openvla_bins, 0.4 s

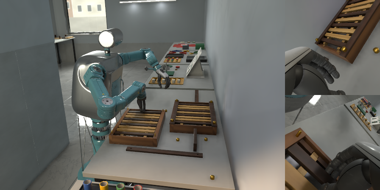R -1 107 1619, 9 95 30, 18 -31 93, 17, tips 15 31 125, 23 63 125, 6 63 125. L 159 -62 1845, 3 94 33, -85 -15 51, 25, tips 15 -26 124, 23 -67 125, 6 -67 125. Base. Camera 686, -4 -94 -33

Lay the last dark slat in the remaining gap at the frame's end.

128 129 128 129 127 131 8 128 126 129 128 129 128 128 129 128 128 128 128 128 128 128 73 128 130 128 128 126 128 128 126 128 128 128 128
